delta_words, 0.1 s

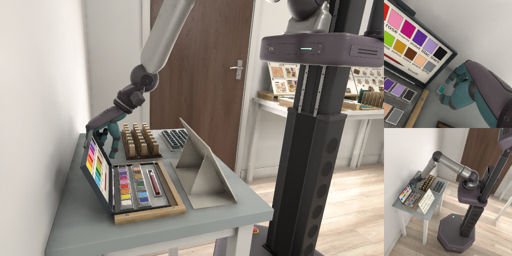R -229 268 618, 0 100 0, -95 0 -30, 15, tips 15 25 125, 15 68 126, 6 43 74, -9 40 66, -21 39 59. Base. Camera 300, 2 28 96, 100 -5 0

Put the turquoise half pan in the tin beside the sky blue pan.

R right 1 down 3 near 1 cw 7t499500500i500500500m500500500r500500500l500500499 B500500500
